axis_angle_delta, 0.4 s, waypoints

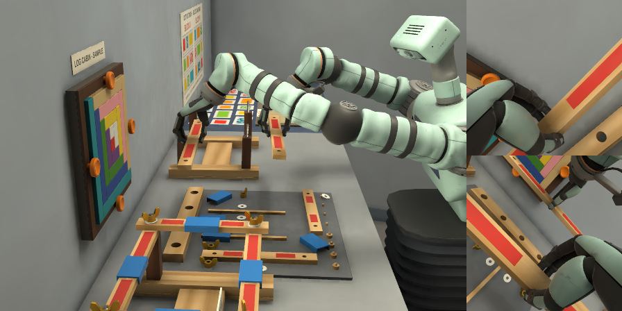R 550 100 225, 0 0 -100, 100 4 0, 25, tips 12 19 104, 17 56 105, 3 57 105. L 755 164 223, 0 -2 -100, -100 -4 0, 25, tips 13 -20 104, 17 -57 105, 3 -57 105. Base. Camera 554 1414 625, 7 -94 -33, -100 -8 0

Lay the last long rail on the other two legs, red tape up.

right position: 0.0 -0.2 0.0; rotation: 0.97 0.25 0.04 0.1; gripper: 1.0; thumb: 0.1 1.6 -0.4; index: 0.0 -1.1 -0.3; middle: 0.0 -0.5 -0.2
left position: 0.0 -0.1 0.1; rotation: 0.93 0.35 0.05 0.1; gripper: 1.0; thumb: 0.1 -1.6 -0.4; index: 0.0 1.2 -0.3; middle: 0.0 0.6 -0.2
base: 2.1 -11.2 0.0
